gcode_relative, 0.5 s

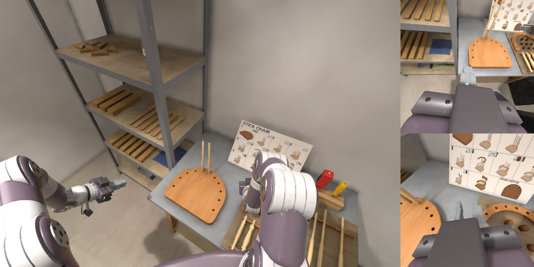R 482 -377 945, 79 -34 -51, -32 -94 14, 25. L 510 224 1074, 50 -65 -57, -81 -59 -3, 0. Base. Camera 24 -18 1776, 71 -16 -69, -22 -98 0

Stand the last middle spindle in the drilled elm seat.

T1 G91 G1 X-71.1 Y-84.2 Z-18.3 A3.9 B16.0 C-9.6 S24.7
T2 G91 G1 X0.0 Y-0.3 Z0.1 A0.0 B0.0 C0.0 S0.4
